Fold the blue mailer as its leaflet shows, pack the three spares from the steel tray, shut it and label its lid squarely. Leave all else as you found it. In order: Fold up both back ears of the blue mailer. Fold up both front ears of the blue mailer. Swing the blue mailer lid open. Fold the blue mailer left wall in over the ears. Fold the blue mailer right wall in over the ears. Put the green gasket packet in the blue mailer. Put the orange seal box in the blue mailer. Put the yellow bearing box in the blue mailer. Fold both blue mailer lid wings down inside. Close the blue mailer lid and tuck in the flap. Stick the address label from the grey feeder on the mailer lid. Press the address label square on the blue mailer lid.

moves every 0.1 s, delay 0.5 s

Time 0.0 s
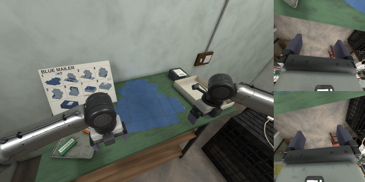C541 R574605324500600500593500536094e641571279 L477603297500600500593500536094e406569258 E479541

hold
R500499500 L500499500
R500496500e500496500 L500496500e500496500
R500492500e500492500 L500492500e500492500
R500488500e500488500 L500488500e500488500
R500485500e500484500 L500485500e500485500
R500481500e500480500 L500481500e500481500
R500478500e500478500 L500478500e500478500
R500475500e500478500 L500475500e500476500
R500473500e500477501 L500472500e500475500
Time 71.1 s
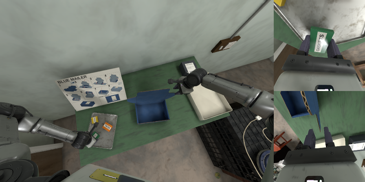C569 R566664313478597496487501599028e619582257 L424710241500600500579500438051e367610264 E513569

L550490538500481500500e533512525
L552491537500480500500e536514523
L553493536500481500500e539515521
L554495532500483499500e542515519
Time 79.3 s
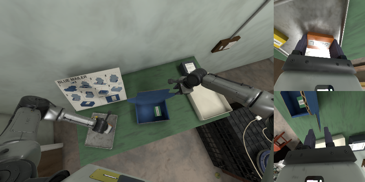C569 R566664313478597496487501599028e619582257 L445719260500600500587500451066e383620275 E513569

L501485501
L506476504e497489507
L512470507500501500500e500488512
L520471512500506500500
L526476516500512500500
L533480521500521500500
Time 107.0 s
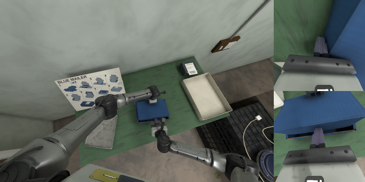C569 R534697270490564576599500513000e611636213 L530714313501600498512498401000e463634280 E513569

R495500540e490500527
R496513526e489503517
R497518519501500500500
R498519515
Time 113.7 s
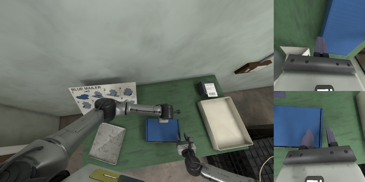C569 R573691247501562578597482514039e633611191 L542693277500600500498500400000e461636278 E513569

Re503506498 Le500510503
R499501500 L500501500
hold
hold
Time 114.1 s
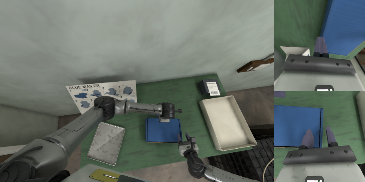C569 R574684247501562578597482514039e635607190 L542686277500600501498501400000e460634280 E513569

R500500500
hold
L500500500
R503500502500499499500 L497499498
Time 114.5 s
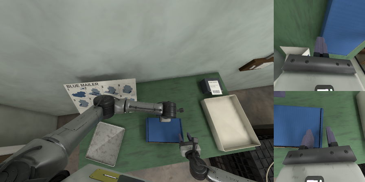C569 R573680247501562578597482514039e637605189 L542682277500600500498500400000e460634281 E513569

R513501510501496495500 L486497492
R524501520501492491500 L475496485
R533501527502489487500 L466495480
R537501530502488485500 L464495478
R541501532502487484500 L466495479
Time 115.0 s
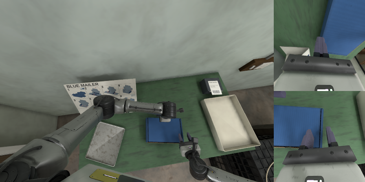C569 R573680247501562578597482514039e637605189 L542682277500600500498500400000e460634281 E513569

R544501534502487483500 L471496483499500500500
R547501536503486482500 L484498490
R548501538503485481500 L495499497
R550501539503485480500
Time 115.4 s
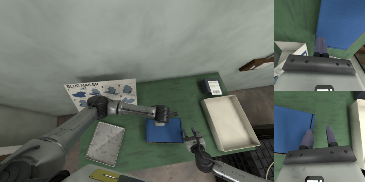C569 R584681256500561580591467525039e639601190 L531680270500600501498501400000e451637281 E513569

R550501539503486480500e501498514
R549502539503486480500e500502517
R548501538503486480500e498506516
R546501536503487481500e496509515 L500500500
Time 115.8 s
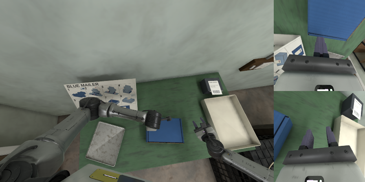C569 R603681271498558582573445540039e641595191 L521678264500600500498500400000e441639280 E513569

R543502533503488482500e495509519
R540502531503489483500e495508525
R538501530503490484500e494504529
R532501525503492487500e494502530
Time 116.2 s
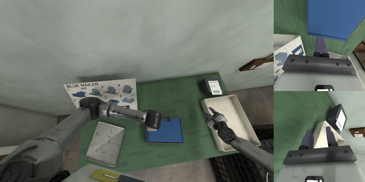C569 R624681287497555584544426550039e641594197 L521678264500600500498500400000e441639280 E513569

R525501520502493490500e494501527
R516501513501496493500
R509500507501498496500
R503500502500499498500
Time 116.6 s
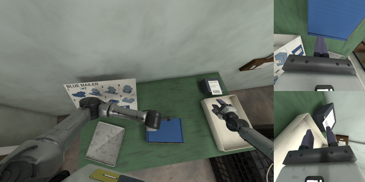C569 R642682301496552585514416552039e639598205 L521678264500600500498500400000e441639280 E513569

hold
hold
hold
R499506511
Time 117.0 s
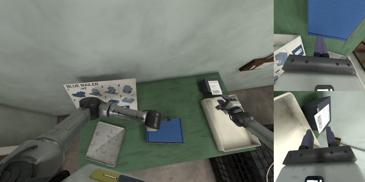C569 R651682309496550586499413550039e637598216 L521678264500600500498500400000e441639280 E513569

R499510522
R498511526
R499509521
R500506515500500500500
R500502511
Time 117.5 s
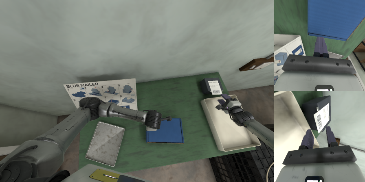C569 R651682309496550586497414550039e637598217 L521678264500600500498500400000e441639280 E513569

R500500507
hold
hold
R500500500500500500461
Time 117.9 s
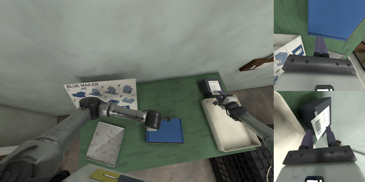C569 R651686318495550586497413550039e631603227 L521678264500600500498500400000e441639280 E513569

hold
hold
hold
hold
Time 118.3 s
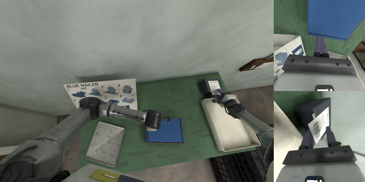C569 R651687321495550586497413550039e629604230 L521678264500600500498500400000e441639280 E513569

hold
hold
hold
hold
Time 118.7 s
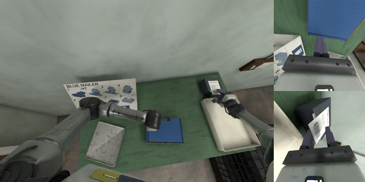C569 R651687321495550586497413550031e629604230 L521678264500600500498500400000e441639280 E513569

hold
R499490501
R500478501500500500500
R500464497504500500500
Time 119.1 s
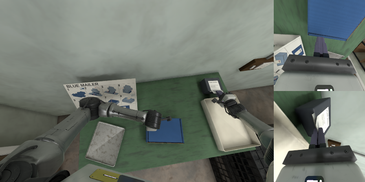C569 R651686321495550587497413550000e629604230 L521678264500600500498500400000e441639280 E513569

R500459488507500500500
R497471483506500501500
R492489481504500501500
R483499479503500500500
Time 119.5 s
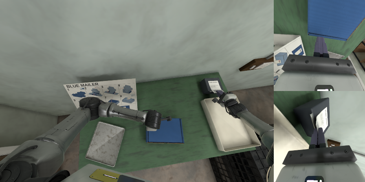C569 R651683322495550587497413550000e630603230 L521678264500600500498500400000e441639280 E513569

R477501475503500500500
R471500471503500500500
R465500469
R458500468502501500500
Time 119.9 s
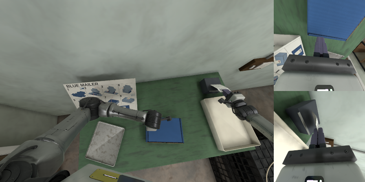C569 R650670317495544590498410544000e637595219 L521678264500600500498500400000e441639280 E513569

R453500467502501500500
R449500465
R447500464501501500500
R445501463502501500500e500500491
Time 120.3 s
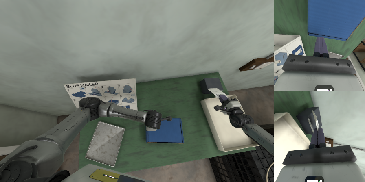C569 R640670306496540592498408540000e640596206 L521678264500600500498500400000e441639280 E513569

R443501463
R442500464501501500500
R441500464501501500500
R442501464
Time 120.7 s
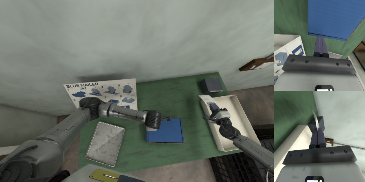C569 R620670291497538592499408538000e641595195 L521678264500600500498500400000e441639280 E513569

R443500466501501500500
R446500467e487528502
R448500468e485530503
R453500471501500500500e483531501
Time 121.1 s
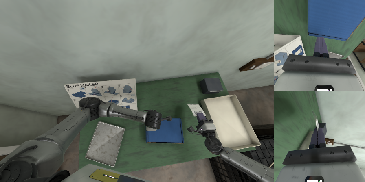C569 R596671276499537593500407537000e640597192 L521678264500600500498500400000e441639280 E513569

R457500473501501501500e481532499
R464500478e482527498
R472501483501500500500e485521498
R483500489
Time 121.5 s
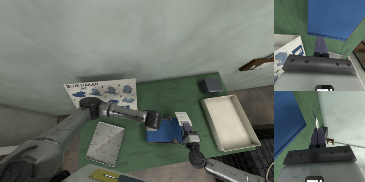C569 R573671261500536593500407536000e636607191 L521678264500600500498500400000e441639280 E513569

R491500494
R497500498
hold
R499500500
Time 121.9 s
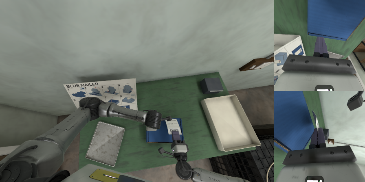C569 R556670251501535594501406535000e629620191 L521678264500600500498500400000e441639280 E513569

hold
R500502499 L502500500
R500509499 L514501498
R499516498500501500500 L527502497500499500500
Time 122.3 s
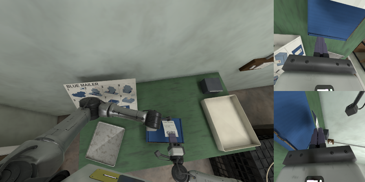C569 R552671248501534594500406534000e626624190 L521678264500600500498500400000e441639280 E513569

R500520497 L536503496
R500520497 L538503496
R500520495 L540505496
R500519493 L540507497
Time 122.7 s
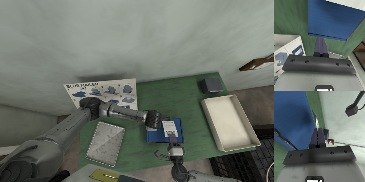C569 R552671248501534594500406534000e626624190 L522678264500600500498500400000e441639280 E513569

R501518492 L534510498
R500515494 L527512499
R499510497e497503503 L517514499
R499503498500500500515 L509515498
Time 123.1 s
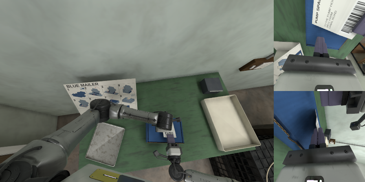C569 R552679247502534594501406534000e623627190 L537679263500600500499500400000e454639277 E513569

R499499500 L503516498
R499497500 L501514498
L501509499
R500497500
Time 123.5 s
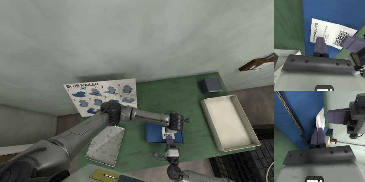C569 R552686244502534594501406534000e621629189 L550684262500600500499500400000e468638273 E513569

hold
hold
hold
hold
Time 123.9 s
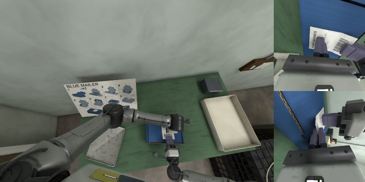C569 R552686244502534594501406534008e621630190 L552689261500600500499500400000e471638271 E513569

hold
hold
R502499500
hold
R502499500
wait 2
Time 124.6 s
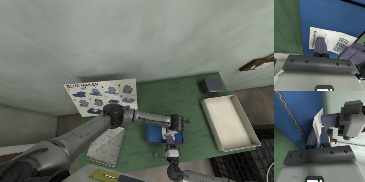C569 R552686244502534594501406534015e621629190 L552689261500600499499499400000e471638271 E513569

R501498492
R501495483
R501491472
R502487466500500500540 L501504500
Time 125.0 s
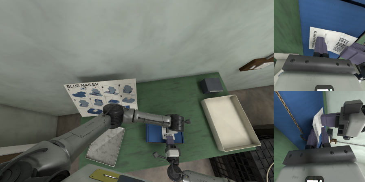C569 R552686244502534594501406534015e621629190 L552689261500600499499499400000e471638271 E513569

R509484466500500500540 L501498496
R518481471500500500540 L501492488
R528480477500500500540e521468489 L501491471e503503494
R536480481500500500535e524461491 L500496459
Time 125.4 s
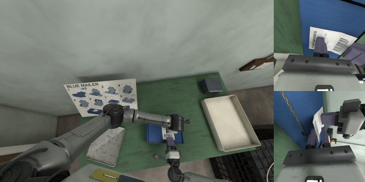C569 R552685241502534594501406534015e622628188 L552689261500600499499499400000e471638270 E513569

R543480487e526453491 L499503465
R548480490e524448491 L500508480
R548482495 L500511494
R543485497 L500510499
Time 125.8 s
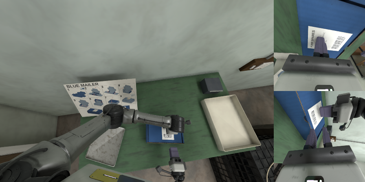C569 R556678228502534594501406534025e626622180 L552688259500600500499500400000e471639270 E513569

R526491497 L499506500
L499505500
R500500500
hold
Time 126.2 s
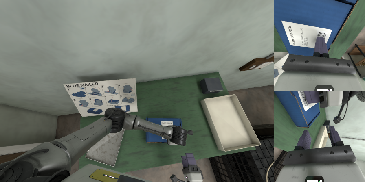C569 R573669221502535594501406535060e636603177 L552688246500600500499500400000e472641266 E513569

hold
hold
R499501499
hold
